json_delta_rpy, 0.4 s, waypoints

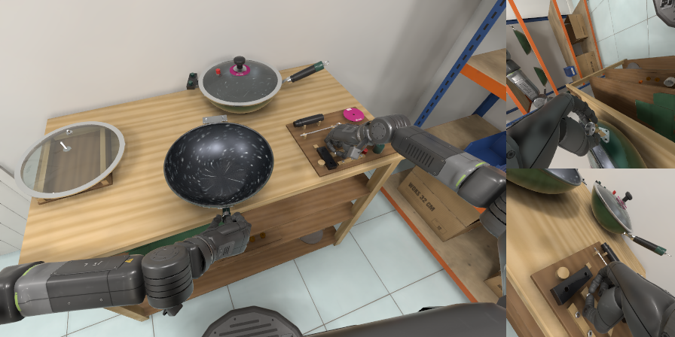R 555 -375 13, 9 -9 -99, 86 50 3, 0, tips 18 36 106, 19 54 108, 6 43 68, -10 42 61, -22 40 55. L 335 1 90, 87 -1 -49, 19 93 31, 18, tips 14 -28 124, 24 -59 125, 5 -63 125, -10 -43 56, -22 -42 51. Base. Head -10 52. Camera 65 -14 631, 60 -11 -79, -17 -98 0

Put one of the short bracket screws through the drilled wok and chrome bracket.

{"right": {"position": {"x": 0.5, "y": 0.0, "z": 11.7}, "thumb": {"thumb_x": -0.4, "thumb_y": 1.6, "thumb_z": 0.0}, "index": {"index_x": 1.0, "index_y": -2.9, "index_z": -0.9}, "middle": {"middle_x": -0.1, "middle_y": -0.1, "middle_z": -0.2}, "ring": {"ring_x": -0.1, "ring_y": 0.2, "ring_z": -0.2}, "little": {"little_x": 0.3, "little_y": 0.0, "little_z": 0.0}}, "left": {"position": {"x": 0.3, "y": -0.2, "z": 0.0}, "rotation": {"roll": -0.1, "pitch": 0.0, "yaw": 0.0}, "grip": 0.03, "thumb": {"thumb_x": -0.1, "thumb_y": -22.0, "thumb_z": -7.0}, "index": {"index_x": -0.4, "index_y": 5.1, "index_z": -0.9}, "middle": {"middle_x": -0.2, "middle_y": 17.2, "middle_z": -8.0}, "ring": {"ring_x": -0.2, "ring_y": -0.3, "ring_z": 0.5}, "little": {"little_x": 0.4, "little_y": 0.0, "little_z": 0.1}}, "base": {"forward": 0.0, "left": 0.1, "turn_left": 0.0}}
